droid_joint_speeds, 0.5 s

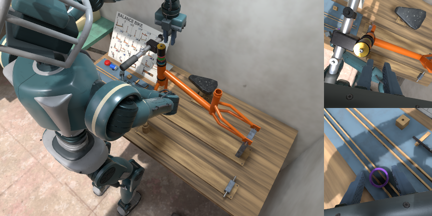R joints 51 6 -104 82 -155 41 46, 375 138 51, 30 50 -81, 85 -53 -1, 54. L joints 114 -15 -94 51 -65 98 75, 455 -131 493, 0 0 -100, 15 -99 0, 20. Torso joints 458. Base. Camera -185 -549 1106, 47 33 -82, 58 -81 0

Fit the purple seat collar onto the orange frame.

[-0.06, -0.03, -0.01, -0.11, -0.03, -0.07, -0.02, 0.51, 0.00, 0.00, 0.00, 0.00, 0.00, 0.00, 0.00, 0.82, 0.000, 0.000, 0.000, 0.000]
